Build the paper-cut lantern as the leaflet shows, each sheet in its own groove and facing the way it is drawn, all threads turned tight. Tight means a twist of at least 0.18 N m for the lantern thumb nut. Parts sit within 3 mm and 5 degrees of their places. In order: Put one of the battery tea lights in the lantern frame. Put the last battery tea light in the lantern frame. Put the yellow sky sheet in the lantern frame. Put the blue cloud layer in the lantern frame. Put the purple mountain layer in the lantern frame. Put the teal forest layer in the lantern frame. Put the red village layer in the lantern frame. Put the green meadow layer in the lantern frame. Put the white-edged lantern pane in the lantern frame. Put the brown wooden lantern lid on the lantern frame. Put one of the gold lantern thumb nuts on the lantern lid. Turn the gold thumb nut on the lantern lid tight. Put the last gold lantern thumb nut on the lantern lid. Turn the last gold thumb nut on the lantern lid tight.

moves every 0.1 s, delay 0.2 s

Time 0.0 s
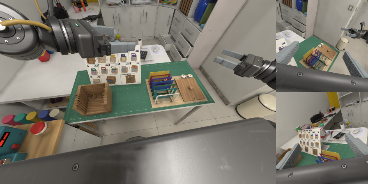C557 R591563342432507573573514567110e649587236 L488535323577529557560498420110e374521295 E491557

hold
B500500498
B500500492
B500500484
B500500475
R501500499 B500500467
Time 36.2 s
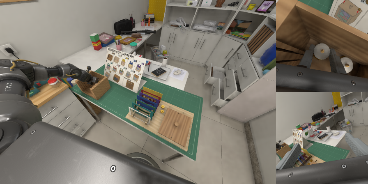C550 R631565286473508596596514526110e634589165 L403650412504581559597510479037e375559325 E518549

hold
L500505499500500501500
L500509499
L500509499
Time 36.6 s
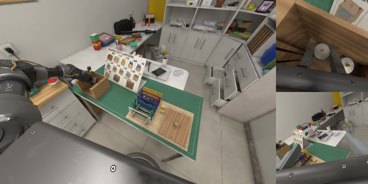C550 R631565286473507596596514526110e634589165 L402651413504581559597510479037e375559325 E518549

hold
hold
hold
hold
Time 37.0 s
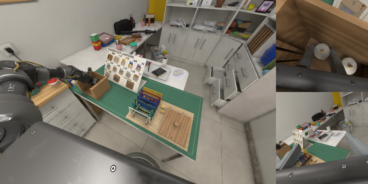C550 R631565286473507596596514526110e634589165 L402653413503580560597511479037e376561326 E518549

L501500499500500500510
L501500499500500500507
hold
hold
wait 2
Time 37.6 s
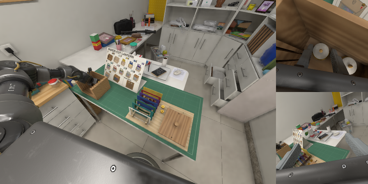C550 R631565286473507596596514526110e634589165 L402653412503580560597512479044e376561326 E518549

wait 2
L500486499
L500470497
L500452494
L500444491
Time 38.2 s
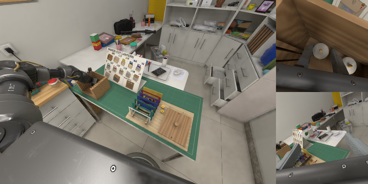C550 R631565286473508596596514526110e634589165 L402652412503580559597511479044e375560325 E518549

L500438491
L502437490
L511444488499497499500
L523453486498494498500e503479503
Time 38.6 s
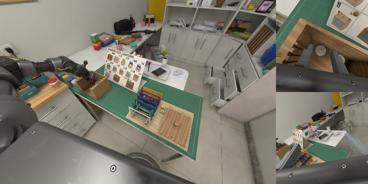C550 R631565286473507596596514526110e634589165 L402636410503580560597511479044e369552320 E518549

L539471484497488498500e517481517
L552487484497484498500e532483532
L559500483497481497500e543488540
L561503483497481497500e551487542
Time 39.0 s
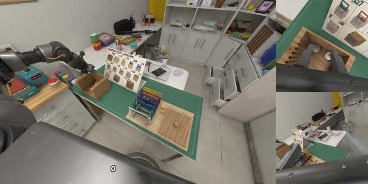C550 R631565286473507596596514526110e634589165 L410615405501581559599509486044e369545319 E518549

L561505482496481497500e559486542
L561504482496481497500e568478540
L562504481496481496500e577472536
L561504481496481497500e581466528
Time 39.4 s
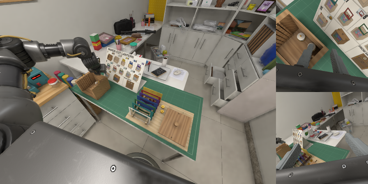C550 R631565286473508596596514526110e634589165 L431615398490583555599505510044e386540333 E518549

L560504481496481497500e584469521
L560503481496481497500e586473514
L560504481496481497500e581482508
L560503481497481497500e576491503
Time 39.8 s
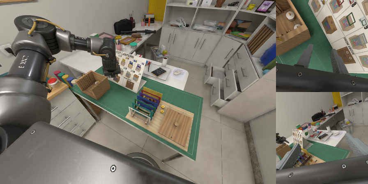C550 R631565286473508596596514526110e634589165 L454617391482586547594502533044e415529345 E518549

L561504481497481496500e574494498
L560504481497482496500e572494492
L560504481496482496500e571497488
L560504481496482497500e567504486
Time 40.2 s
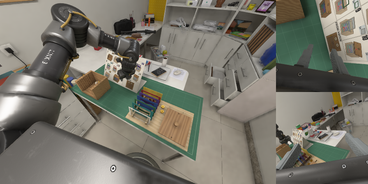C550 R631565286473508596596514526110e634589165 L477618384475589538583500555044e445524347 E518549

L561505481496481497500e566508482
L560507481497481497500e563512479
L560510480497481496500
L556513480497483496500
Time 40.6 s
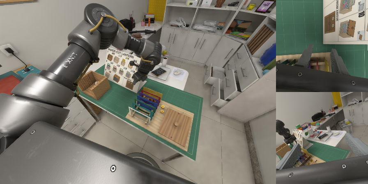C550 R631565286473508596596514526110e634589165 L497619378471591529570499572044e471525342 E518549

L537510486498489497500
L516505494
L502501500500499500500
hold
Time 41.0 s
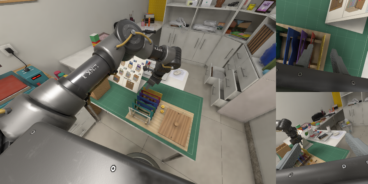C550 R631565286473507596596515526110e634589165 L520624370470594517550500587044e490533334 E518549

L499500500
hold
hold
L500510502500500499475
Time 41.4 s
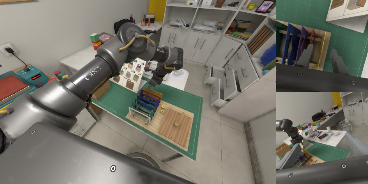C550 R631565286473508596596514526110e634589165 L521624370470594517549500587044e492534333 E518549

L500519504
L500524505
L501520504
L502513502
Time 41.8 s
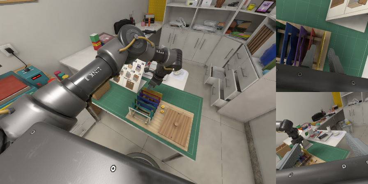C550 R631565286473507596596514526110e634589165 L521627370470594517549500587024e492536334 E518549

hold
hold
hold
hold
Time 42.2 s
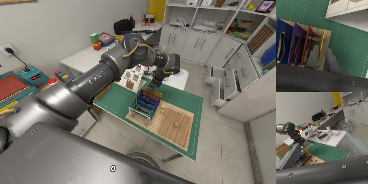C550 R631565286473507596596514526110e634589165 L521633371470594517549500587019e493541334 E518549

L499500500500500500481
hold
hold
L500499500
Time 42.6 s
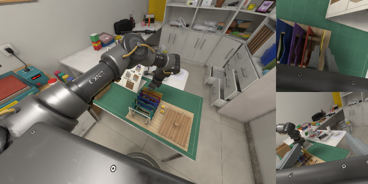C550 R631565286473507596596514526110e634589165 L521633371470594517549500587006e493541334 E518549

L499487501
L497466502
L489450506
L477448512e477455503
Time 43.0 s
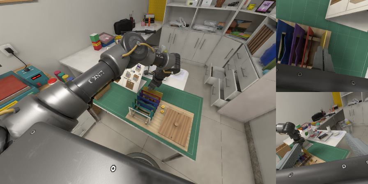C550 R631565286473508596596514526110e634589165 L521630371470594517549500587001e493540334 E518549

L464456519500500499500e468456506
L456463525e462463508
L452468526499499499500e459472510
L451470527e460476508
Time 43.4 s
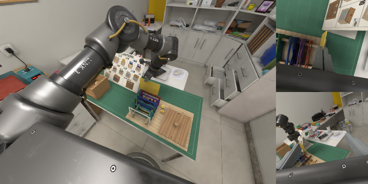C550 R631565286473507596596514526110e634589165 L511612377471594517549499587001e485525335 E518549

L450471525
L448474523
L446478520499500499500
L443482519
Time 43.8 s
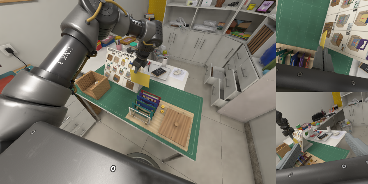C550 R631565286473507596596514526110e634589165 L493601386471594516549500587001e470515338 E518549

L440486516
L439489513
L438492510500500499500
L438494509
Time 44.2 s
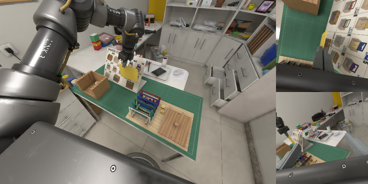C550 R631565286473507596596514526110e634589165 L472595393473595515549500587001e453509340 E518549

L438495509
L438495509
L438495509499500500500
L438494508
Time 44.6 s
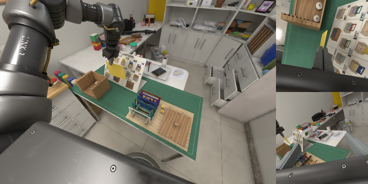C550 R631565286473507596596514526110e634589165 L451593396474595515549499587001e433507340 E518549

L437494508499499499500
L438494509
L438497510e465511494
L439500510500500500500
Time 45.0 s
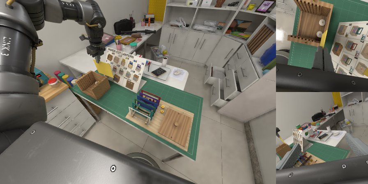C550 R631565286473507596596514526110e634589165 L425590400475596514548500588001e418508337 E518549

L445508511
L455518513e482524503
L471521511
L486514506
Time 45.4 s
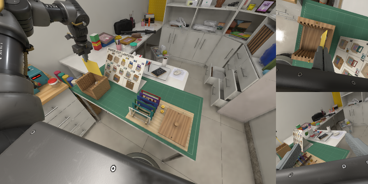C550 R631565286473507596596514526110e634589165 L403591404475596514548500588001e407512336 E518549

L496504502
hold
hold
hold
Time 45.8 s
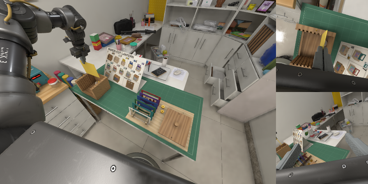C550 R631565286473508596596514526110e634589165 L398596406475596514548500588001e404518337 E518549

hold
L500501501
hold
hold
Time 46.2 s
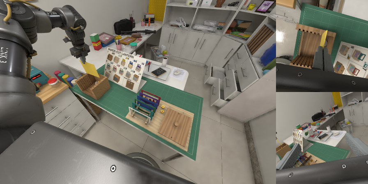C550 R631565286473508596596514526110e634589165 L398596406475596514548500588001e404518337 E518549

hold
hold
L501505500500501499500
L501510500
L501513500e496511503
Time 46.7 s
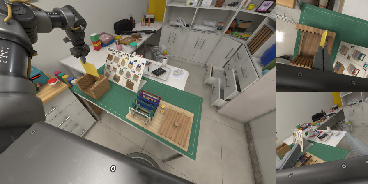C550 R631565286473507596596514526110e634589165 L398596406475596514548500588001e404518337 E518549

L500511500e496511503
L498508501
L496506501
L499506501501500502500
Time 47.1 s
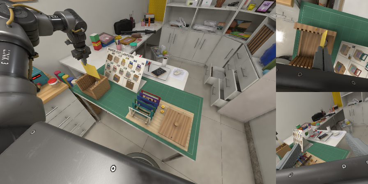C550 R631565286473507596596514526110e634589165 L398600406476596514549500587001e402521338 E518549

L502507499502500504500
L504512498502500505500
L503519498502500503500
L502531499501500502500
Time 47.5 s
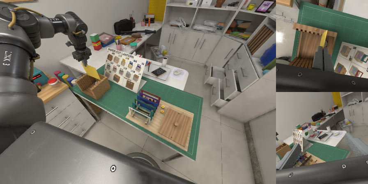C550 R631565286473507596596514526110e634589165 L398602406474595515549500587001e402522338 E518549

L501542499e495528506
L501549499
L501549500
L501539500e498527504
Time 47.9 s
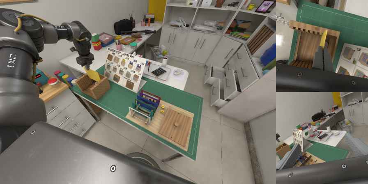C550 R631565286473507596596514526110e634589165 L399613406470594517549500587001e401528340 E518549

L501528500e499521503
L500516500e498514501
L500510500
L500505500
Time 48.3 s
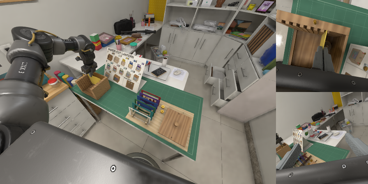C550 R631565286473508596596514526110e634589165 L399627405470594516549500587001e401539342 E518549

hold
hold
L500501500500500500510
L500500500500500500507
